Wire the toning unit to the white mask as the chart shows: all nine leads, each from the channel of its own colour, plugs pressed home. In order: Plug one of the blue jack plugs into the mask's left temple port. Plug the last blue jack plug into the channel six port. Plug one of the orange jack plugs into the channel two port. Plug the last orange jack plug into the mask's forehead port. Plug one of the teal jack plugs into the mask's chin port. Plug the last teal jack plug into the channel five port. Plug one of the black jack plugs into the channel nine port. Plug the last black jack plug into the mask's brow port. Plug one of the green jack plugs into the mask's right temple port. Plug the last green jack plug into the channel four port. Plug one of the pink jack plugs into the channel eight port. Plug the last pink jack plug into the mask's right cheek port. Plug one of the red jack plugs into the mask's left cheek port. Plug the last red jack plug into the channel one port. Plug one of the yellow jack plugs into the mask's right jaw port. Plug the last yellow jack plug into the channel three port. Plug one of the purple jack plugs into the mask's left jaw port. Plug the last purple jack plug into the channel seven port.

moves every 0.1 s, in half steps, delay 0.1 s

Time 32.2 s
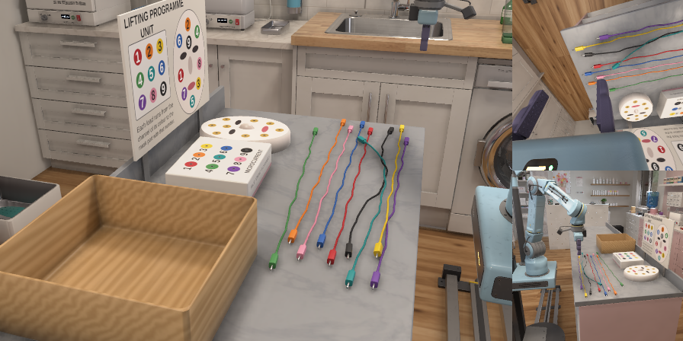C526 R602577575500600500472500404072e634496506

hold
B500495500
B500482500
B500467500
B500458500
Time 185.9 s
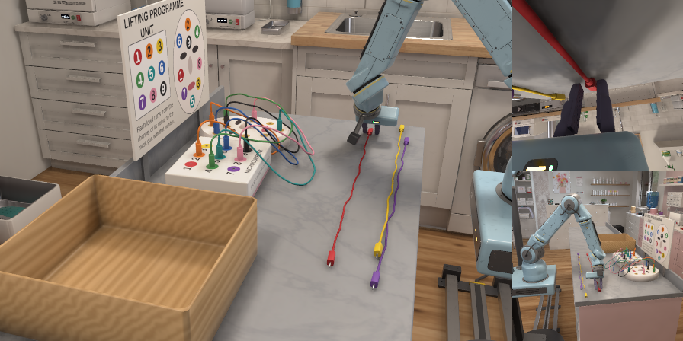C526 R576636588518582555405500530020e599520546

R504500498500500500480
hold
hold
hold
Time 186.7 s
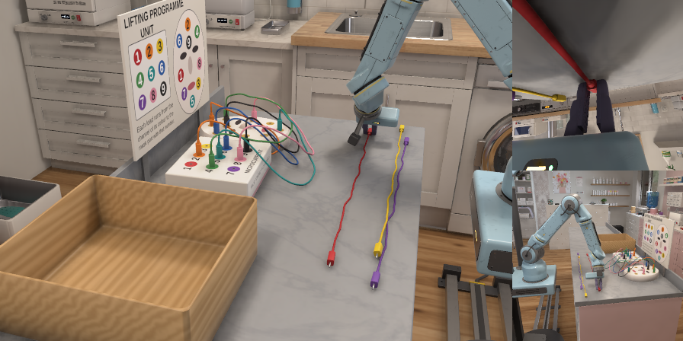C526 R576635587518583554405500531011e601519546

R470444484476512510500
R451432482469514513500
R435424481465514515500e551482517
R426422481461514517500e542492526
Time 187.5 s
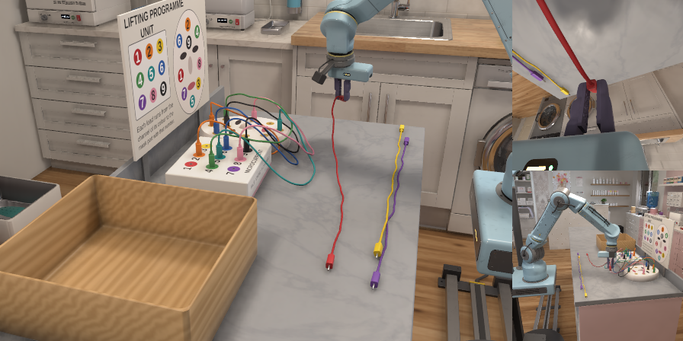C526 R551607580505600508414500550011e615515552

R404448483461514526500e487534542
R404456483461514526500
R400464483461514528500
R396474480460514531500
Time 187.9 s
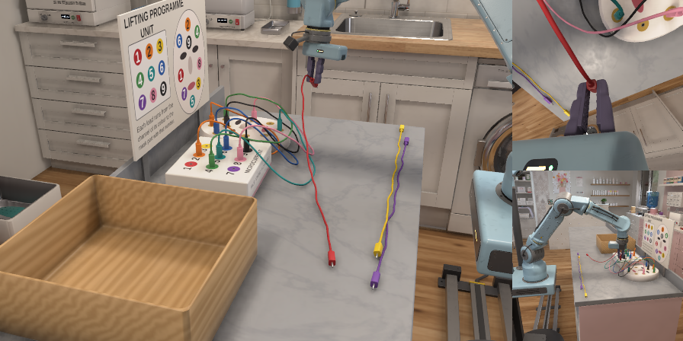C526 R530596576485597480420500560011e610523561

R399484481462512532500
R409492483463512534500
R419500484461512535500e492566555
R440514487462512537500
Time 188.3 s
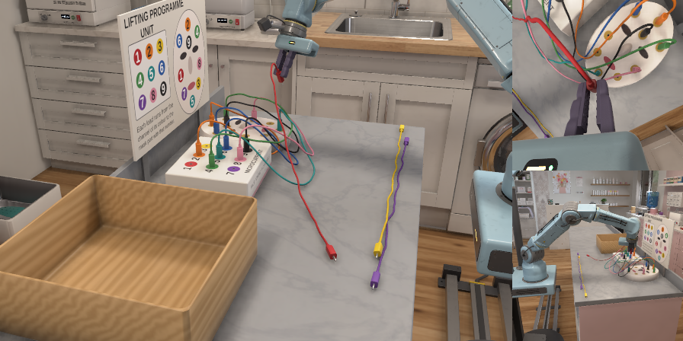C526 R509593572461582457426500567011e605536571

R462524490466512535500
R480524492473510527500
R491518495482506518500
R499510498
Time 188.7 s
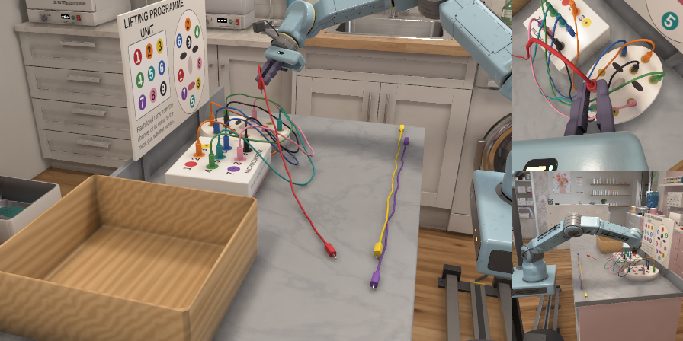C526 R502597570442560445431500572011e610546581

R500504500
hold
hold
R485500474498500501500
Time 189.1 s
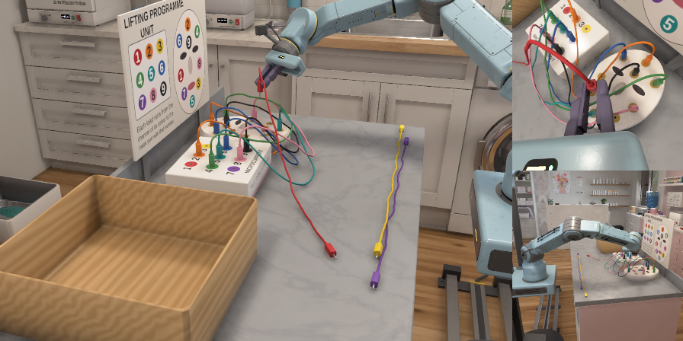C526 R502598570440558444431500573011e610547581

R468500449
R460504437
R463510443499500503500
R473528460
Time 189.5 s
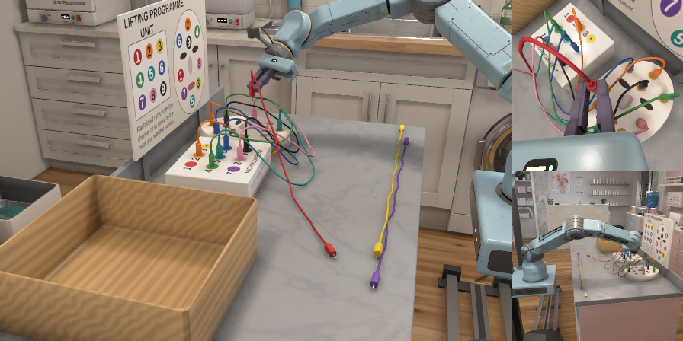C526 R495598559440557444431500573011e603547578

R486544480
R495556494e491536513
R499564498e494542519
R501564502e493540517
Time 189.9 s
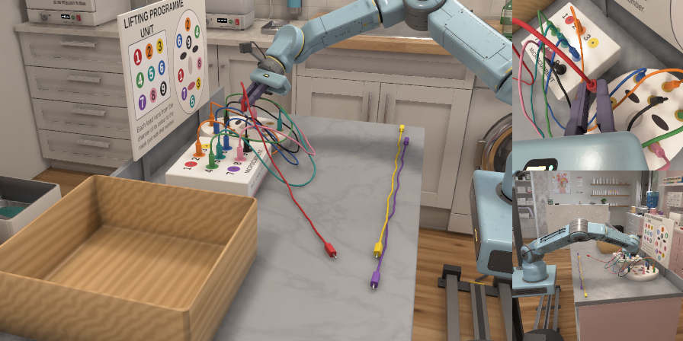C526 R492608555440556443431500573011e600554580

R501556502e493534512
R500542500e495526509
R500528500
R501512506
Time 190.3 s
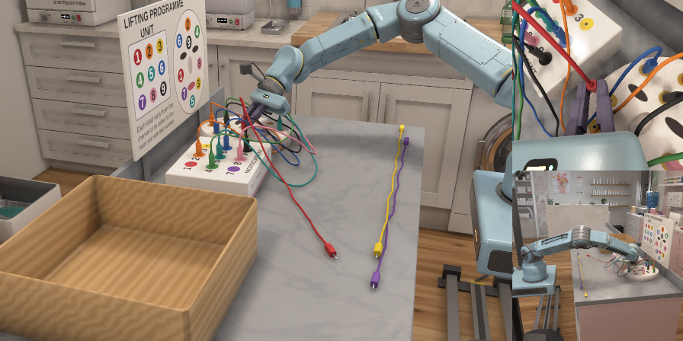C526 R492619555440556443431500573011e599560582

R502504513
R502500521
R502500530
R500500536
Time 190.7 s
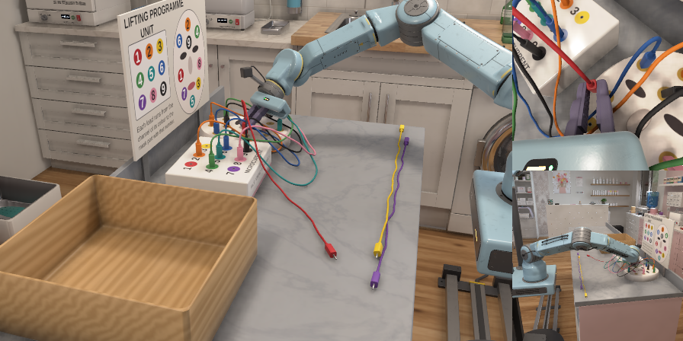C526 R493620558440556443431500573011e600561583

R500500531
R500500513
R500500496
R500500487
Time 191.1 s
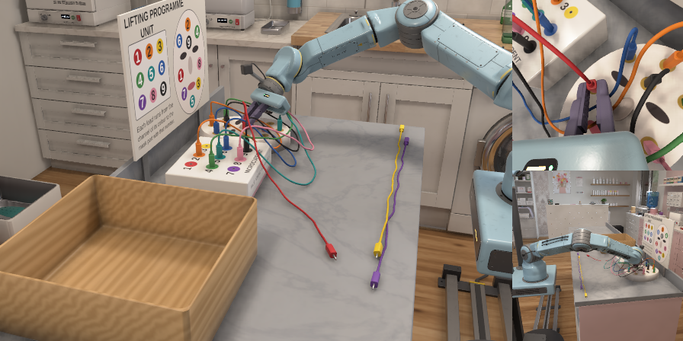C526 R493620563440556444431500573011e600562583

R498500487
hold
R501502497
R502506499
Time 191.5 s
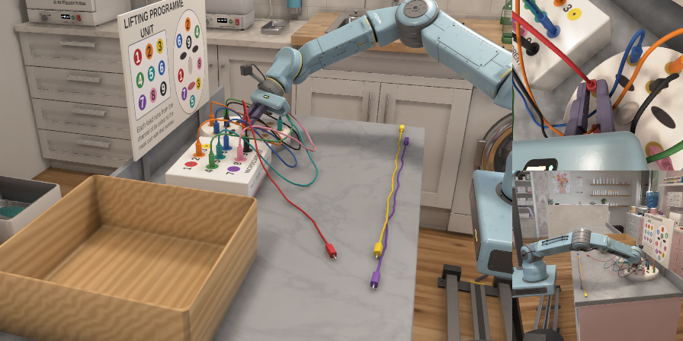C526 R492620561440556443431499573011e600561583

R500510500
R500512500
R499512498
R499510498
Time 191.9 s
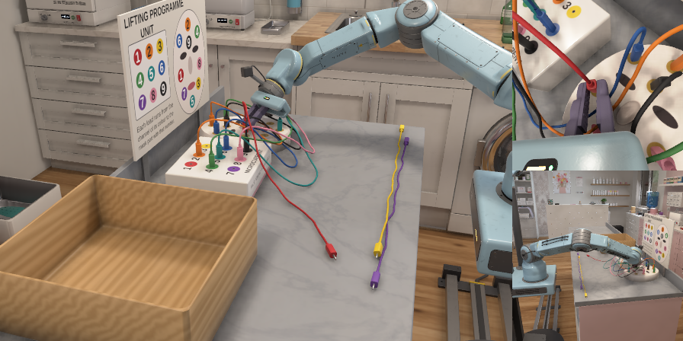C526 R493621561440556443431499573011e600562583

hold
hold
R499510498
R499518498
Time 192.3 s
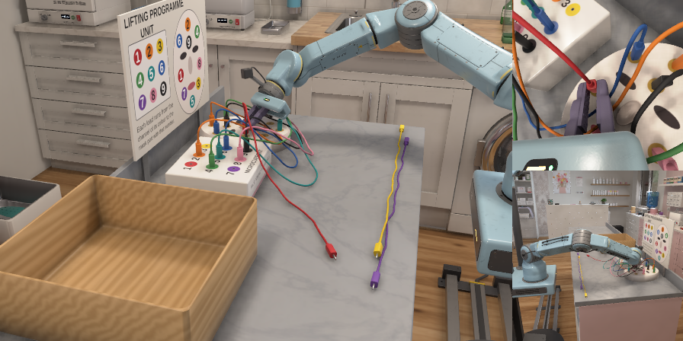C526 R493622561440556444431499573011e599563583

R499520498
R499524498
R499530498
R499530498
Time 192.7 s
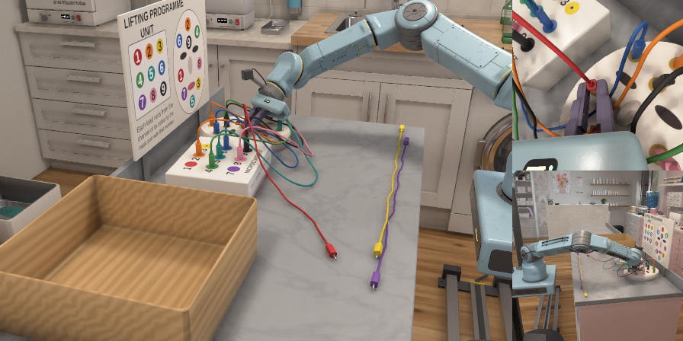C526 R493624561439556443432499573011e599564584

R499530498
hold
hold
R499514498
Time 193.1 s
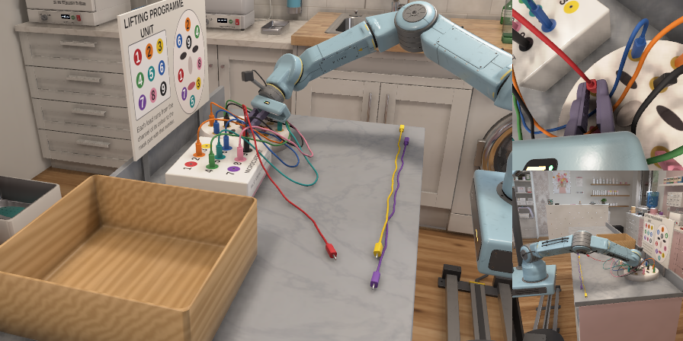C526 R493624561439555443432500573011e599565584

R500500500
R502496499
hold
hold
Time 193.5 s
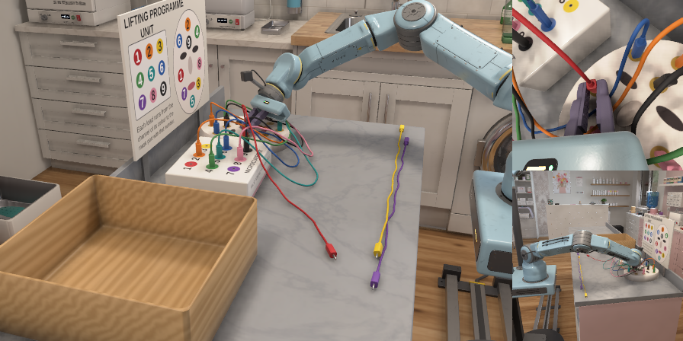C526 R493624561440556444432499573011e599563583

R500498500500500500510
R500500500500500500509
R499500503
Re503510505
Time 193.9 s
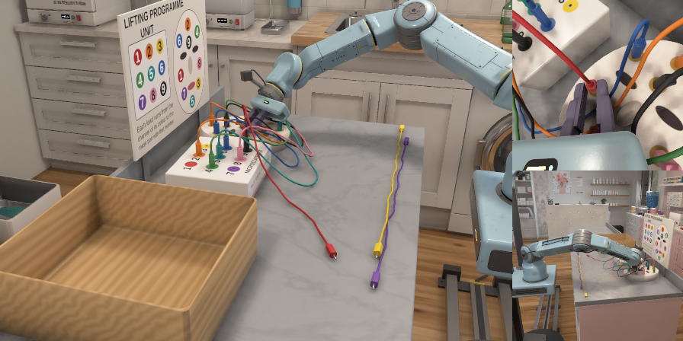C526 R493624561440557444432499573020e599563583

R504496507
R508490512
R511486513
R514484511500496500500
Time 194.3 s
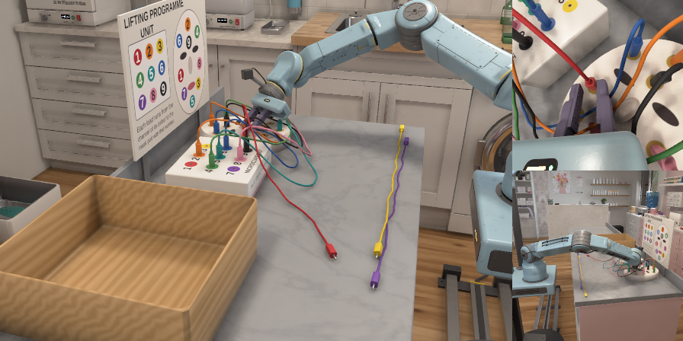C526 R494622563440557444432499573020e601563584

R521470512503484496500
R528454511507470492500
R530438489514454488500
R531428464519444488500
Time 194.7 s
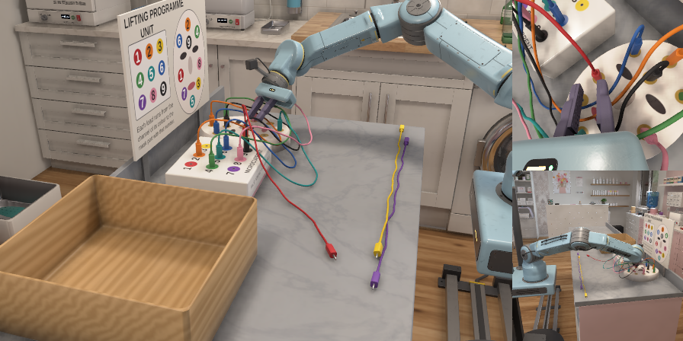C526 R499614565452561437421500561020e599557581

R528430444522438489500
R526436431522436491500
R524442423523438493500
R524446419524438495500e460466437
